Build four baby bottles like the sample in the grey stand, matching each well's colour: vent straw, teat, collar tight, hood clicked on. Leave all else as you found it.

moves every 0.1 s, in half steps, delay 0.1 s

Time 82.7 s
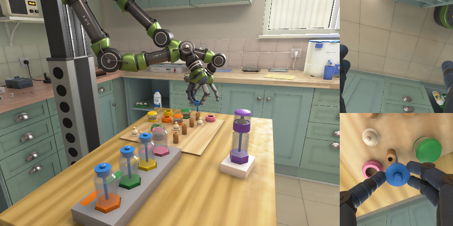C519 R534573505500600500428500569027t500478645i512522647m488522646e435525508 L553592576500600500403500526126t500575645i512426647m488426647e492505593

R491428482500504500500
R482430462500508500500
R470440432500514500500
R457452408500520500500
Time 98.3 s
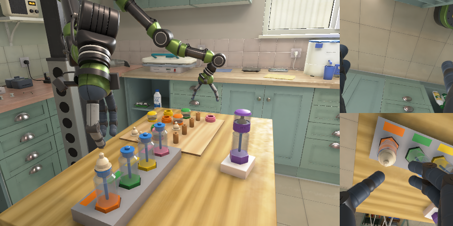C519 R468549362501600504500496600033t500475645i512525647m488525646e427511451 L553591576500600500403500526126t500575645i512426647m488426647e492505593

R538486618500480500500
R541502627500478500500
R543516631500476500500
R544524633500474500500
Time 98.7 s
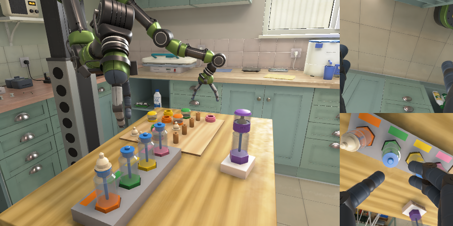C519 R476547384501600503486497599033t500475645i512525647m488525646e426521466 L553591576500600500403500526126t500575645i512426647m488426647e492505593

R543530631500474500500
R543530631500472500500
R543532631500472500500
R543532631500470500500
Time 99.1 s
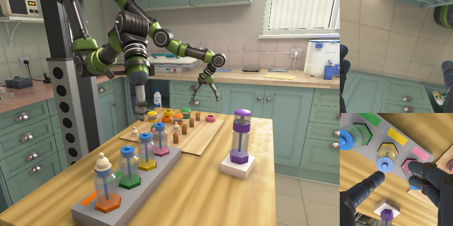C519 R484552406500600502471498596033t500475645i512525647m488525646e422527480 L553591576500600500403500526126t500575645i512426647m488426647e492505593

R542532629500470500500
R542532629499468498500t500499500
R542532629499466498500
R540532630499466498500
